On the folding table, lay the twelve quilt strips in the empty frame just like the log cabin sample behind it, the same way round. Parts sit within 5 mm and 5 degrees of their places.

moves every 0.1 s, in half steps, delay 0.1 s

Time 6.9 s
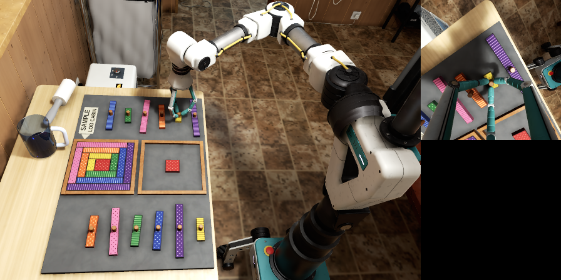C550 R498730469500600500552500415012t500489700i511507700m489507700e579650512

Rt500502499i498499499m502499499
R504496499t500504498i493497497m506497497
R502486499502502499500
R501472498
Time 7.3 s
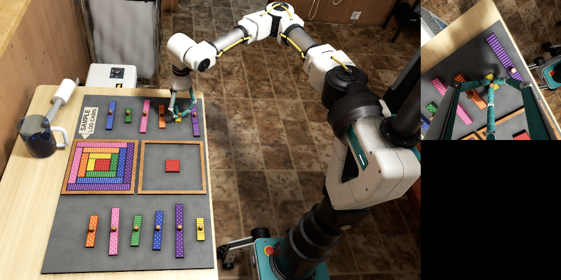C550 R498731469500600500552500415009t500491700i511506700m489506700e579650513

R501452489i494497498
R499442475500500500500
R491444444500498500500e469490489
R483454409e445492479
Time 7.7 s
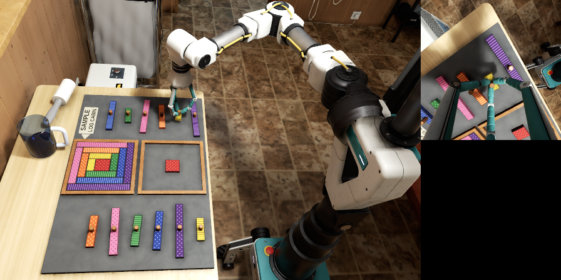C550 R498724467500600500551500414009t500492699i510506700m489506699e577649512

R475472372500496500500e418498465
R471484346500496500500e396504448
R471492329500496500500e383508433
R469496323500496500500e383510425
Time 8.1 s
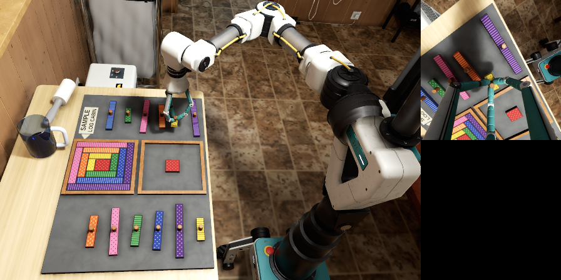C550 R494720448500600500553500415009t500492699i510506700m489506699e562649505

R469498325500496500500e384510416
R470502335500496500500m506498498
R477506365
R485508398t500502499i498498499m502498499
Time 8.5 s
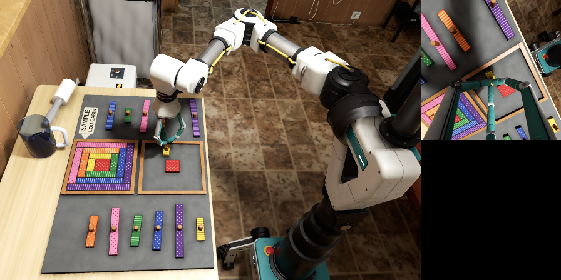C550 R489720424500600501555500416001t500494699i506504698m493504698e548650494

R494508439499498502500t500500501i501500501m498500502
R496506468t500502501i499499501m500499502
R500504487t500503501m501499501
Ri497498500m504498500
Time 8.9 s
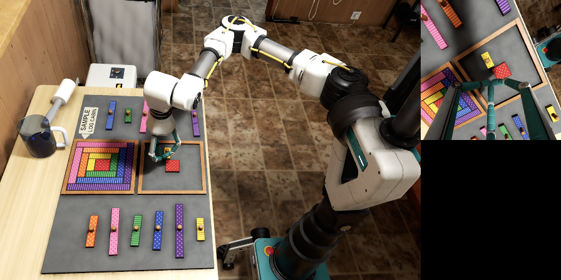C550 R487722411500600500556500417001t500495700i506504699m493504700e540652486

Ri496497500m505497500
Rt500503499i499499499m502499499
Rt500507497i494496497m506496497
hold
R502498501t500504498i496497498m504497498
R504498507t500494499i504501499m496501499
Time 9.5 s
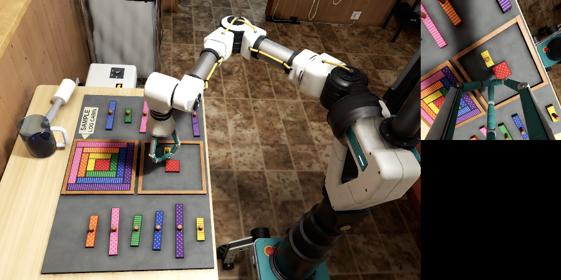C550 R487722411500600500556500417000t500496700i505504699m495504700e540652486

R509498522500504500500t500484500i512506500m488506500
R515496543500506500500t500482500i514508500m486508500
R523498560500510500500i511506501
R525502568500510500500t500495500
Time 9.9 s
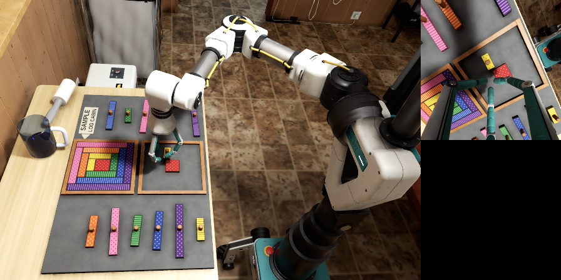C550 R488722414500600500555500416023t500481699i515509699m485509699e542652488

R522508558
R514514540500506500500
R508516520
R505516509
